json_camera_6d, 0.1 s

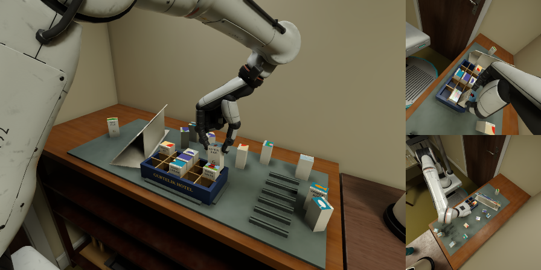R 37 28 614, 0 95 32, -89 -14 43, 18, tips 21 39 176, 21 93 178, 10 64 90, -14 60 80, -31 59 72. Base. Camera 436, 5 -89 -46
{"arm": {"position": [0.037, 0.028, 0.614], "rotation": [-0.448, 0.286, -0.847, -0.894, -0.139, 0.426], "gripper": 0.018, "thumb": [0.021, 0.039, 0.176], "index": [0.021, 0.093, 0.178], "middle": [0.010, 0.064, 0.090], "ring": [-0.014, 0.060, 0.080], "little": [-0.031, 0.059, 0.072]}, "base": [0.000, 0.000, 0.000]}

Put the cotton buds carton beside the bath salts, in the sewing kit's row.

{"arm": {"position": [0.039, 0.044, 0.612], "rotation": [-0.450, 0.354, -0.820, -0.893, -0.204, 0.402], "gripper": 0.003, "thumb": [0.021, 0.049, 0.174], "index": [0.022, 0.084, 0.176], "middle": [0.010, 0.064, 0.090], "ring": [-0.015, 0.060, 0.079], "little": [-0.030, 0.059, 0.072]}, "base": [0.000, 0.000, 0.000]}
